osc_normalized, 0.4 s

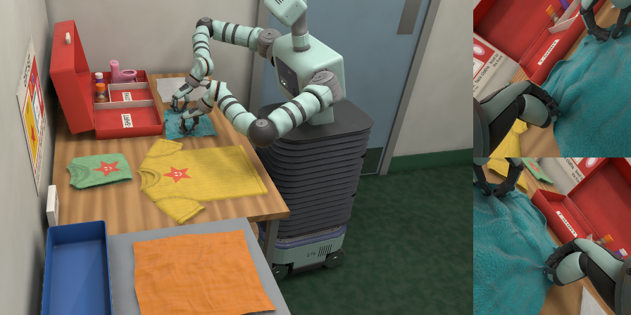R 536 -160 791, 0 0 -100, 100 9 0, 2, tips 13 35 102, 18 49 104, 4 51 104. L 550 15 792, 0 0 -100, -97 26 0, 0, tips 13 -35 102, 17 -47 104, 3 -47 103. Base. Camera 985 1469 1671, -34 -77 -55, -93 36 7

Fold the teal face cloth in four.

[0.000, 0.000, 0.000, 0.000, 0.000, 0.000, 1.00, 0.000, 0.007, -0.003, -0.004, -0.008, -0.004, 0.000, -0.010, -0.004, 0.000, -0.003, -0.004, 0.000, 0.000, 0.000, 1.00, 0.005, -0.007, 0.002, -0.003, 0.014, -0.003, 0.000, 0.000, 0.000, 0.000, 0.000, 0.000]
